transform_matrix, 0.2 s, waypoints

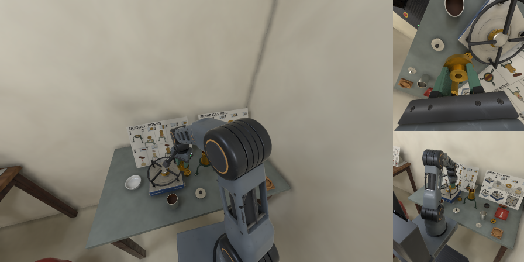R 447 127 246, -2 1 -100, 61 79 -1, 33. Base. Camera 23 148 803, 75 -16 -64, -21 -98 0
matrix: -0.792 0.610 -0.018 0.447 0.610 0.792 0.006 0.127 0.018 -0.006 -1.000 0.246; gripper: 0.033
base: 0.000 0.000 0.000

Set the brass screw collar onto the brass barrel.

matrix: -0.867 0.498 -0.009 0.498 0.498 0.867 0.003 0.093 0.010 -0.002 -1.000 0.262; gripper: 0.000
